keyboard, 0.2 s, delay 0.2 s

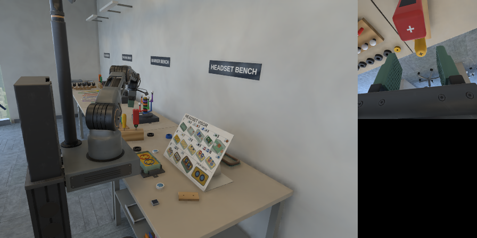R -322 347 1443, -11 99 -3, 24 0 -97, 56. Base. Camera 610, 1 29 96, 100 -5 0

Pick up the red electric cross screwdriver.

> d14 w5 q1
